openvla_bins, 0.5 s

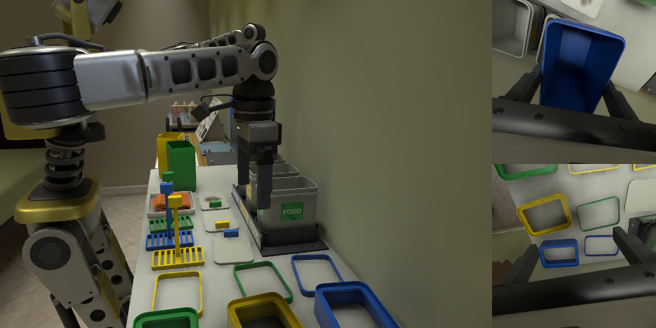R 11 42 602, 0 96 27, -26 -26 93, 110. L 23 -209 1165, -1 96 27, -37 -26 89, 86. Base. Camera 457, 0 -96 -27

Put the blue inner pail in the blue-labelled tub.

128 128 128 128 128 128 255 149 141 103 128 157 137 177 128 128 128
